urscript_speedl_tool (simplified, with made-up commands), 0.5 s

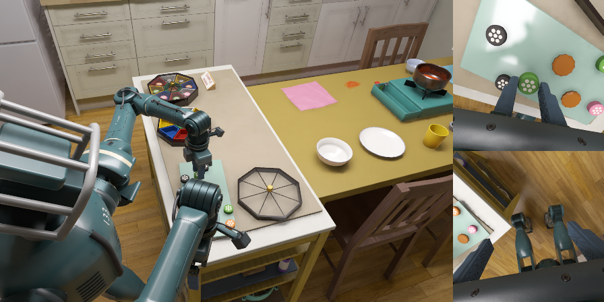R -20 684 367, 0 100 0, -18 0 -98, 110. L -49 848 765, 0 100 -1, 45 -1 -89, 31. Base. Camera 937, 4 70 72, 100 -5 0

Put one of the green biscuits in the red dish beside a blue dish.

right: speedl(in_tool([0.000, 0.000, 0.000, 0.00, 0.00, 0.00]), a=5)
right: rq_move(0)
left: speedl(in_tool([0.039, -0.218, -0.003, -0.17, -0.06, 0.37]), a=5)
left: rq_move(186)
set_base([0.000, 0.000, 0.000])
